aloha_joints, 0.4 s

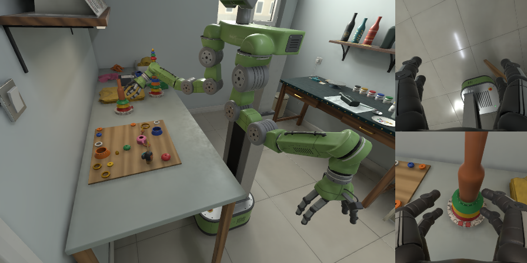R joints 50 -10 73 44 77 -96 59, 563 -486 135, 79 20 -58, 24 -97 0, 68, tips 18 -42 146, 18 42 146, -18 42 146, -18 -42 146. L joints 96 -12 82 51 56 -142 118, 29 658 125, -2 19 -98, 93 -35 -9, 126, tips 18 74 147, 18 -74 147, -18 -74 147, -18 74 147. Torso joints 646. Base. Camera 556 833 664, -31 -77 -56, -94 35 4
[1.681, -0.202, 1.430, 0.885, 0.972, -2.487, 2.062, 1.00, 0.018, 0.074, 0.147, 0.018, -0.074, 0.147, -0.018, -0.074, 0.147, -0.018, 0.074, 0.147, 0.874, -0.169, 1.273, 0.773, 1.349, -1.676, 1.024, 0.54, 0.018, -0.042, 0.146, 0.018, 0.042, 0.146, -0.018, 0.042, 0.146, -0.018, -0.042, 0.146, 0.646, 0.000, 0.000, 0.000]

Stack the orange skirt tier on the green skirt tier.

[1.681, -0.203, 1.431, 0.885, 0.973, -2.488, 2.063, 1.00, 0.018, 0.074, 0.147, 0.018, -0.074, 0.147, -0.018, -0.074, 0.147, -0.018, 0.074, 0.147, 0.778, -0.522, 1.432, 1.022, 1.288, -1.646, 1.118, 0.53, 0.018, -0.041, 0.146, 0.018, 0.041, 0.146, -0.018, 0.041, 0.147, -0.018, -0.042, 0.146, 0.646, 0.000, 0.000, 0.000]
